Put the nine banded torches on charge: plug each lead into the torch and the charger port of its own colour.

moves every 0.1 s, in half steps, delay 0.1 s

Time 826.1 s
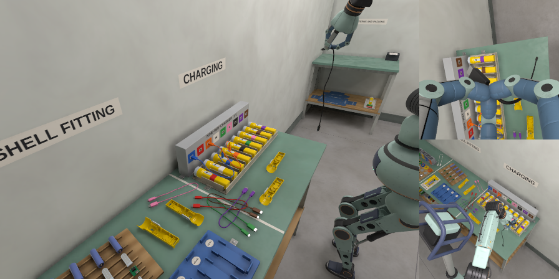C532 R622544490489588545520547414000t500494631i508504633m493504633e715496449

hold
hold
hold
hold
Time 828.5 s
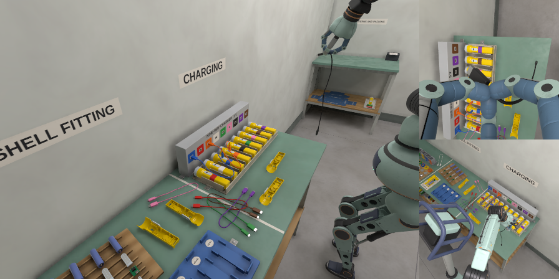C532 R621549491480589540539545420000t500494631i508504633m493504633e718496448

R487554505498468500500
R484574504498468500500
R477596508500470500500t500506496i489494491m511494492
R469610511500472500500t500507495i487494489m512494490
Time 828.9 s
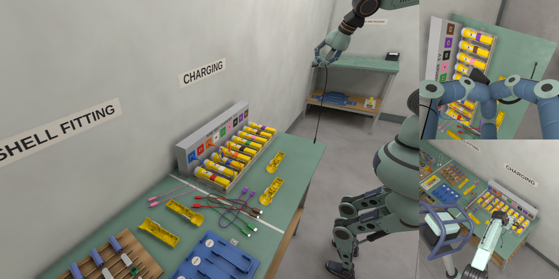C532 R617563492472590533558543431000t500494631i508504633m493504633e717496446

R453612512502476502500t500508494i486493488m513493489
R436604514502482504500t500509494m514493489
R424592517504486504500
R418584518504492504500
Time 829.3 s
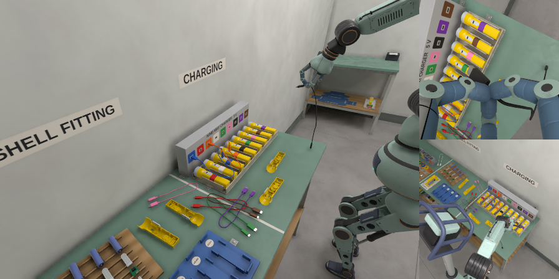C532 R603589495466589529568545443000t500494631i508504633m493504633e699496451

R416576518503496506500
R414572518505500509500
R414570518505502509500
R414570516503500506500
